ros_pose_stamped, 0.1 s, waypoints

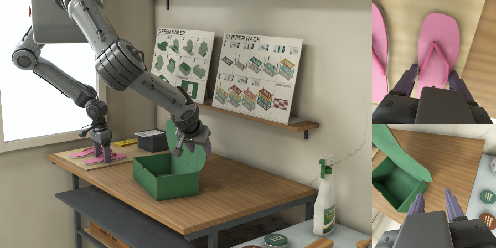R 413 -160 204, 39 62 -68, 82 -57 -4, 45. L 139 429 22, 8 4 -100, 39 -92 0, 70. Base. Camera -10 -1869 695, 21 95 -23, 98 -22 0
right_pose: {position: {x: 0.4134, y: -0.1603, z: 0.2045}, orientation: {x: -0.816, y: -0.419, z: -0.344, w: 0.201}}
right_gripper: {position: 0.0452}
left_pose: {position: {x: 0.1390, y: 0.4286, z: 0.0223}, orientation: {x: -0.979, y: -0.201, z: -0.044, w: 0.010}}
left_gripper: {position: 0.0699}
base: {forward: 0.0000, left: 0.0000, turn_left: 0.000}

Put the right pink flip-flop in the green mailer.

right_pose: {position: {x: 0.4134, y: -0.1609, z: 0.2045}, orientation: {x: -0.816, y: -0.419, z: -0.344, w: 0.201}}
left_pose: {position: {x: 0.1388, y: 0.4285, z: 0.0218}, orientation: {x: -0.979, y: -0.201, z: -0.044, w: 0.010}}
left_gripper: {position: 0.0511}
base: {forward: -0.0005, left: 0.0001, turn_left: 0.000}
